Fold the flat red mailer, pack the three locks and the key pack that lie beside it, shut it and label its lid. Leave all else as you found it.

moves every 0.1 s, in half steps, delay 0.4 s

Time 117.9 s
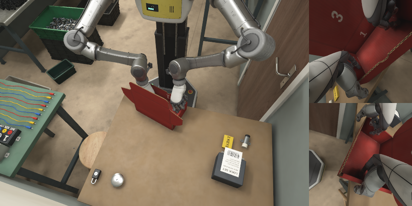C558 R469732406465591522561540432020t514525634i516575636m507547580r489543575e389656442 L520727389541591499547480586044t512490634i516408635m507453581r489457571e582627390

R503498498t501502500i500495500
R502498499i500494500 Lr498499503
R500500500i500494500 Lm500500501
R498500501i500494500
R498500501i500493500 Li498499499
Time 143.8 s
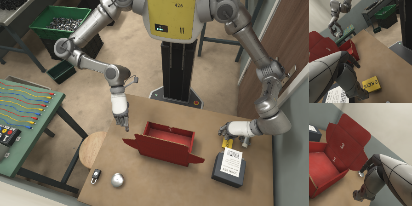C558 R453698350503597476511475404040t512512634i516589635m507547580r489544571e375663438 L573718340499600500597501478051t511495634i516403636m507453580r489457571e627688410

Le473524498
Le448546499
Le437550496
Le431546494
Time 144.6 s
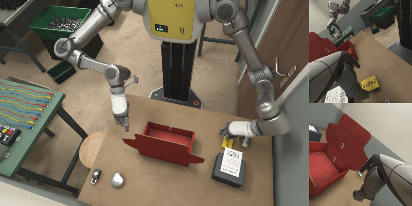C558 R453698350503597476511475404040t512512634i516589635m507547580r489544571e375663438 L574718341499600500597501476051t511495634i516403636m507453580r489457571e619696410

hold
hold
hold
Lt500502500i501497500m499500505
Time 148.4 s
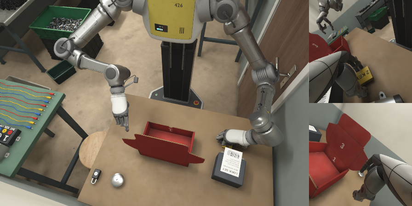C558 R453698350503597476511475404040t512512634i516589635m507547580r489544571e375663438 L575735339499600500595501469055t512487634i526413636m506419635r489457571e622693410

Lt500500501i500506500m500501500
Li500505500m500499500
Li500504500
L499498503500500500500i500506500
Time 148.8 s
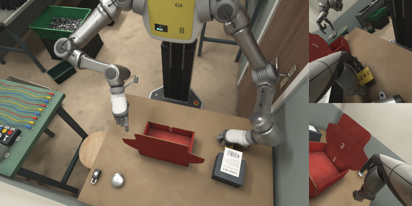C558 R453698350503597476511475404040t512512634i516589635m507547580r489544571e375663438 L575735339499600500595501469047t513483634i526417636m506423635r489457571e622693410

L499496503
Lt501494499i499501500m500501500
Lt501487498i499502499m500504499r500500498
L498496501t502481497i499505498m500507498r500500497
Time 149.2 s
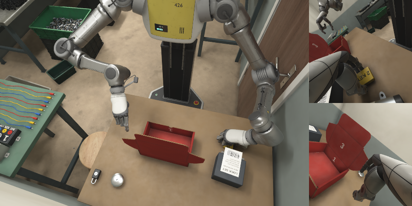C558 R453698350503597475511475404040t512512634i516589635m507547580r489544571e375663438 L575735339500600500595500469044t513483635i526423635m506423635r489457571e622693410

Lt501483497i499509498m500508498r500500497
Lt501483497i499510498m500509497r500500497
L499498503t501484497r500500497
Lt501483497r500500497
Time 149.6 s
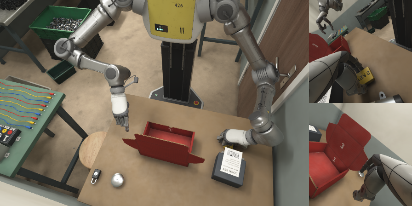C558 R453698350503597476511475404040t512512634i516589635m507547580r489544571e375663438 L575735339500600500595500469041t513481634i526423636m506423635r489457570e622693410

Lt501483497m500508498r500499497
L499494503t501483497r500499497
L493480504500498500500t501483497r500499497
L484464508500496500500t501483497r500499497
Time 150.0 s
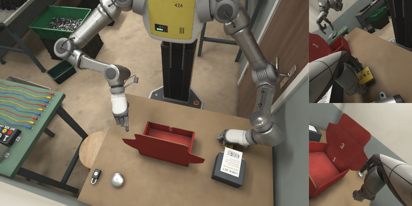C558 R453698350503597476511475404040t512512634i516589635m507547580r489544571e375663438 L575735339500600500595500469039t514480634i526424635m507424635r489457566e622693410

L458454516500488500500t501483497
L433452524500480500500t501483497r500499498
L423454523500472500500t501483497r500498499
L426456516500466500500t501483497
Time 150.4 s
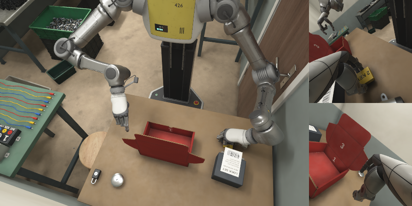C558 R453698350503597476511475404040t512512634i516589635m507547580r489544571e375663438 L574732339500600500595500470039t514480634i526425635m507424635r489456562e623693410

L441464507500464500500t501483497e470526504
L454472502501464502500t501483497
L461476498501462502500t500483497
L465476495500462500500t500483497
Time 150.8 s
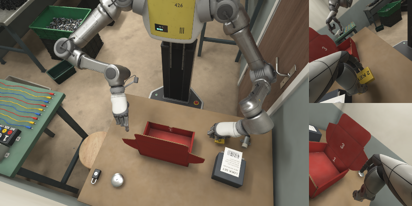C558 R453698350503597476511475404040t512512634i516589635m507547580r489544571e375663438 L560722343500600500599500487039t514480634i526425635m507424635r489454560e621695411

L465476495498462501500t500483497
L465476495498462501500t500483497
L465478495500464500500t500483497
L465478495500464500500t500483497e455520494
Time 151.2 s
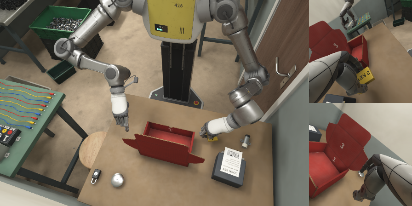C558 R453698350503597476511475404040t512512634i516589635m507547580r489544571e375663438 L550716343500600501599500515039t514480634i526425635m507424635r489453560e615700412

L465478495500462500500t500483497
L464478494499462498500t500483497
L462480495499462498500t500483497
L459484494498464501500t500483497
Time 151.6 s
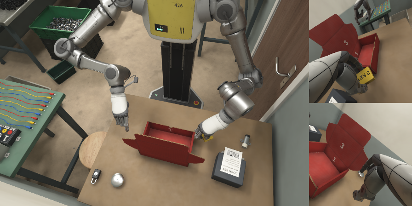C558 R453698350503597476511475404040t512512634i516589635m507547580r489544571e375663438 L542711341500600501590500543039t514480634i526425635m507424635r489453560e609703412

L455492492498464501500t500483497
L452496489499462498500t500483497
L447502490499462498500t500483497
L444506489500464500500t500483497
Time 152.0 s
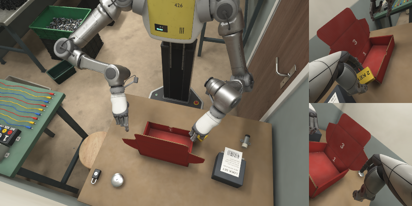C558 R453698350503597476511475404040t512512634i516589635m507547580r489544571e375663438 L534707339500600501574500567039t514480634i526425635m507424635r489453560e598707410

L447508490500464500500t500483497
L449508489499464498500t500483497
L455506492499470498500t500483497
L465504493499476498500t500483497e463496489
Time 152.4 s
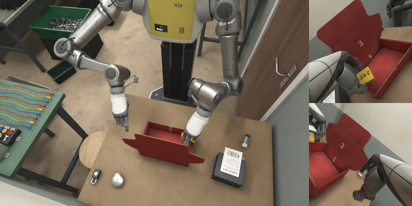C558 R452698350503597476511475404040t512512634i516589635m507547580r489544571e376663438 L523707336499600500552500585039t514480634i526425635m507424635r489453560e585710408

L482502497498486501500t500483497e487496489
L496498500498496501500t500483497e497498495
Lt500483497
Lt500483497
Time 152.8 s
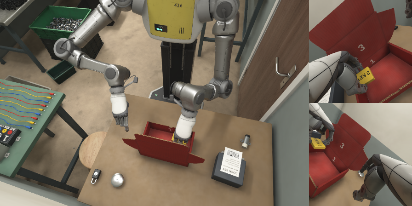C558 R452698350503597476511475404040t512512634i516589635m507547580r489544571e375663438 L512709334500600501529500596039t514480634i526425635m507424635r489453560e571711406

Lt500483497
Lt500483497
L503500501t500483497
L504500500t500483497
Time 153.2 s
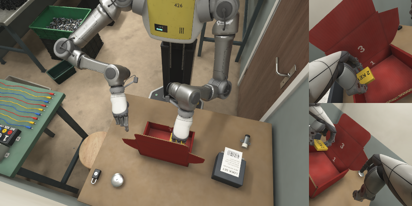C558 R452698350503597475511475404040t512512634i516589635m507547580r489544571e375663438 L510709333500600500525500597039t514480634i526425635m507424635r489453560e569710405

Lt500483497
Lt500483497
Lt500483497
Lt500483497
L501508502t500483497
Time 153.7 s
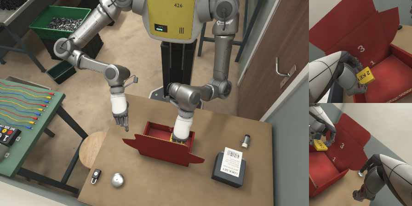C558 R452698350503597476511475404040t512512634i516589635m507547580r489544571e375663438 L511709333500600500525500597039t514480634i526425635m507424635r489453560e569710405

L501524497t499483497
L500540496t499483497
L500554500t499483497
L501562502t499483497
L501562502t499483497
L502552503t499483497
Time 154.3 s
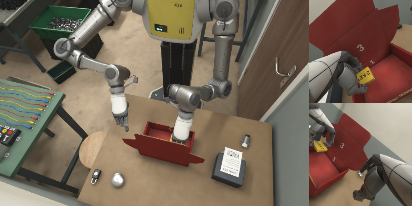C558 R452698350503597475511475404040t512512634i516589635m507547580r489544571e375663438 L511712332500600500526500597039t514480634i526425635m507424635r489453560e570711406

L502540503t499483497
L501532502t499483497
L501526502t499483497i500508498
L501518502t499483497
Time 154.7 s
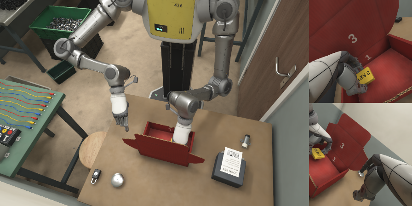C558 R452698350503597475511475404040t512512634i516589635m507547580r489544571e375663438 L510725332500600500526500597039t514480634i526425635m507424635r489453560e572714412

Lt499483497
Lt499483497
L503498501t499483497
Lt499483497
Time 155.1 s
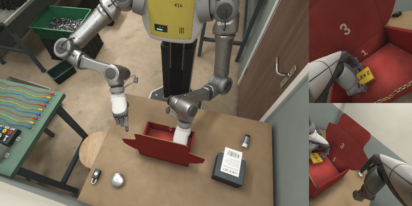C558 R452698350503597476511475404040t512512634i516589635m507547580r489544571e375663438 L510733332500600500526500597039t514480634i526425635m507424635r489453560e573715416

Lt499491499i499504499m499504499
Lt500499500i500501500m500501500
Lt500501500i500499500m500499500
hold
Lt500500499i500499500m500499500
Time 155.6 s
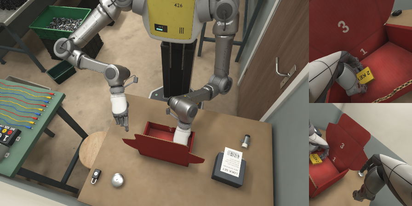C558 R452698350503597476511475404040t512512634i516589635m507547580r489544571e375663438 L510734332500600500526500597039t514480634i527425635m507424635r489453560e574715416

Li500499500m500499500
Lt499504500i500494500m500494500
Lt499507500i500490500m500490500r500502505
Lt499509500i499488500m500488500
Lt499509500i499488500m500488500r500501506
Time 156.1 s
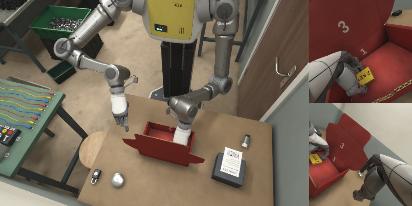C558 R452698350503597476511475404040t512512634i516589635m507547580r489544571e375663438 L510734332500600500526500597043t513482634i527423635m507423635r489453560e574715416

Lt498509500i499489500m500489500r500501506
Lt498510500i500489500m500489500r500501505
Lt498511500i500489500m500489500r500501504
Lt498511500i500491500m500489500r500501502
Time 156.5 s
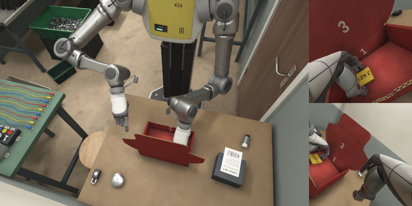C558 R452698350503597476511475404040t512512634i516589635m507547580r489544571e375663438 L510734332500600500526500597059t512488634i527414636m507413636r489455564e574715416

Lt499509499i500489500m500489500
Lt499506499i499494500m500491500
hold
Li500498500
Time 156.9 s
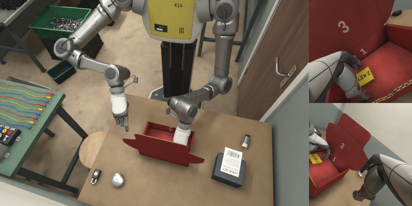C558 R452698350503597476511475404040t512512634i516589635m507547580r489544571e375663438 L510734332500600500526500597085t510501634i526399636m507399636r489456570e574715416

hold
L501498502
Lm499500499
hold
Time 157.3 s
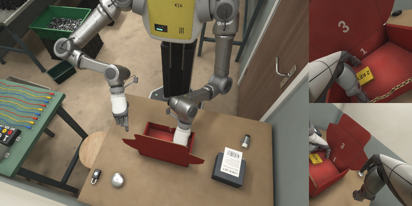C558 R452698350503597475511475404040t512512634i516589635m507547580r489544571e375663438 L510734332500600500526500597104t509510633i525390635m507388636r489457571e574715416

hold
Lm500499500
L501486502
L501464502
L501442502
L501428502e492484463
L503420501
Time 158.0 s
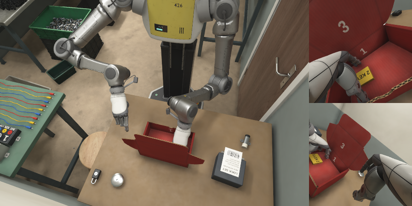C558 R452698350503597476511475404040t512512634i516589635m507547580r489544571e375663438 L510734332500600500526500597104t509510633i526390636m506388635r489457571e574715416

L507418500
L528432504502504499500
L566456509502506499500
L596480512500508500500
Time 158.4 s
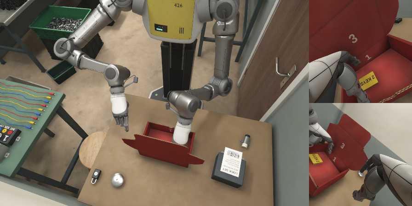C558 R452698350503597475511475404040t512512634i516589635m507547580r489544571e375663438 L510721332500600499526501597104t509510633i526390636m507387635r489457571e572714412

L608494512500508500500
L609498514500508500500
L608500512500510500500
L605500512500510500500
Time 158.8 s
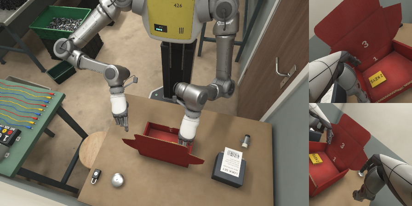C558 R452698350503597476511475404040t512512634i516589635m507547580r489544571e375663438 L520709333500600500529500596104t509510633i526390636m507387635r489457571e575711406

L600498512502508499500
L586498511502506499500
L566498509500504500500
L541498506500504500500
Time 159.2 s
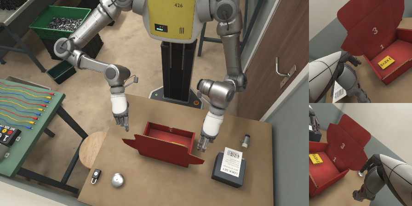C558 R453698350503597475511475404040t512512634i516589635m507547580r489544571e375663438 L543708336500600499535501594104t509510633i526390636m507387635r489457571e592711414

L516500504
hold
hold
hold
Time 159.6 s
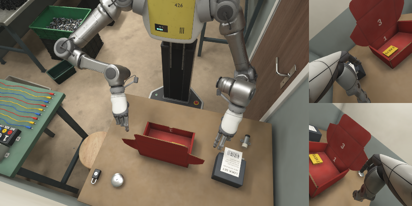C558 R453698350503597475511475404040t512512634i516589635m507547580r489544571e375663438 L560708338499600500540500592104t509510633i526390636m507387635r489457571e606709421

L501496502
hold
Le467514499
Le433530501
Le418532500
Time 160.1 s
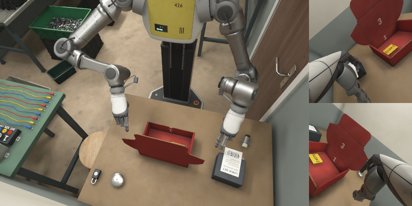C558 R453698350503597476511475404040t512512634i516589635m507547580r489544571e375663438 L561709338500600500540500592104t509510633i526390636m507387635r489457571e608708422

Le417526498
Le419520497
Le446512495
L501500502
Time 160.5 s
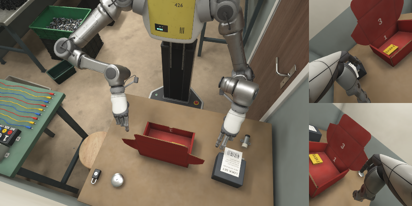C558 R453698350503597476511475404040t512512634i516589635m507547580r489544571e375663438 L562708338499600500540500591104t509510633i526390636m507387635r489457571e601712423

L501500502
hold
hold
L518500503
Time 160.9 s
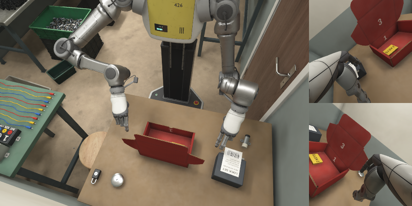C558 R452698350503597476511475404040t512512634i516589635m507547580r489544571e376663438 L561708338499600500540500592104t509510633i526390636m507387635r489457571e585716423

L539504502500504500500
L559506505500506500500
L573508505500508500500
L585510505498510501500
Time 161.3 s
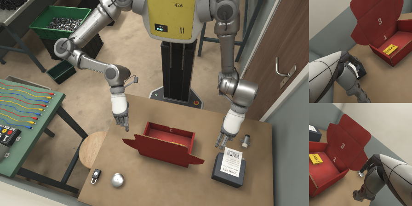C558 R453698350503597476511475404040t512512634i516589635m507547580r489544571e375663438 L562709338500600500540500592104t509510633i526390636m507387635r489457571e585716423

L589512505498510501500e549490520
L584516504500506500500e540492516
L573522501500504500500e533492515
L553524499
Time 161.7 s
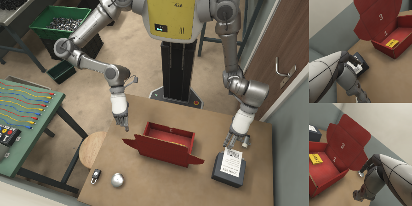C558 R453698350503597475511475404040t512512634i516589635m507547580r489544571e375663438 L573710339500600500544500590104t509510633i526390636m507387635r489457571e593715425

L537520499
L519510500
hold
hold
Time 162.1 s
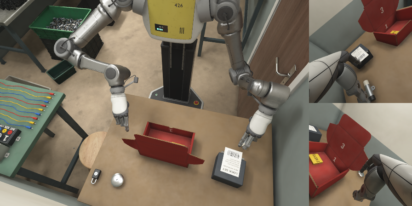C558 R453698350503597476511475404040t512512634i516589635m507547580r489544571e375663438 L591714339499600500549500587104t509510633i526390636m507387635r489457571e603713430

hold
hold
hold
L498498504
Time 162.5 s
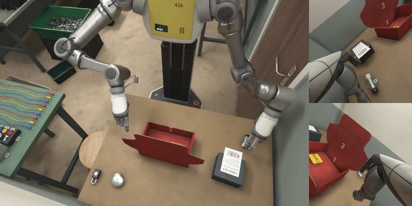C558 R453698350503597476511475404040t512512634i516589635m507547580r489544571e375663438 L596717338499600500549500587104t509510633i526390636m507387635r489457571e605713432

hold
hold
hold
L499514503500498500500t501494501i500501500m500504500
L499534505500496500500t501493501i500503500m500505500
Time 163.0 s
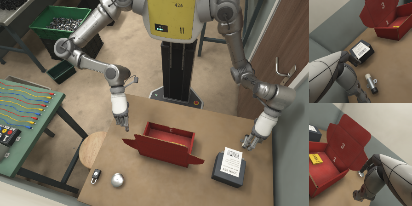C558 R453698350503597476511475404040t512512634i516589635m507547580r489544571e375663438 L596717339499600500549500587104t509510633i526390636m507387635r489457571e605713432

L497544507499496498500i500502500m500505500
L497546507499496498500t501496500m500505500
L499546505500496500500t501496500i500496498m500505500
L499540503t501496500m500505500
L499534503t501496500i500491497m500505500
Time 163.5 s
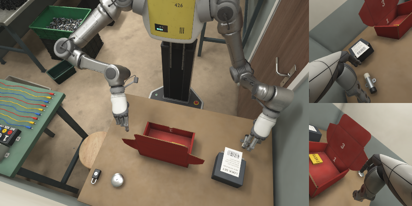C558 R453698350503597476511475404040t512512634i516589635m507547580r489544571e375663438 L596721339499600500548500588097t509506634i525394637m507390635r489457571e603714434

L499530503t501496500m500505500
L499518503t501496500m500505500
Lt501496500m500505500
Lt501496500m500505500
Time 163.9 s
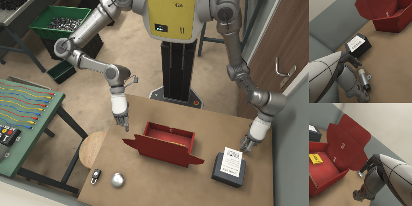C558 R453698350503597476511475404040t512512634i516589635m507547580r489544571e375663438 L596731340500600500546500589087t510500634i525397637m506396635r489457571e601716439

Lt501496500m500505500
Lt501496500m500505500
Lt501496500m500505500
Lt500501500m500505500
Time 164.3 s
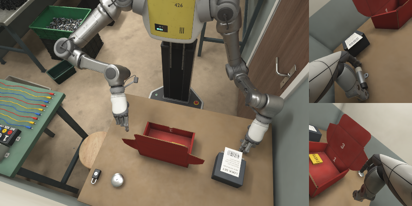C558 R453698350503597476511475404040t512512634i516589635m507547580r489544571e375663438 L595735340500600500546500589082t511495634i525393636m506401635r489457571e600716441

Lt500497500i501497499m500502500
Lt500488500i500501501m500505500r500500498
Lt501478498i500506501m500509499r500500497
Lt501476498i500507502m500511499r500500497
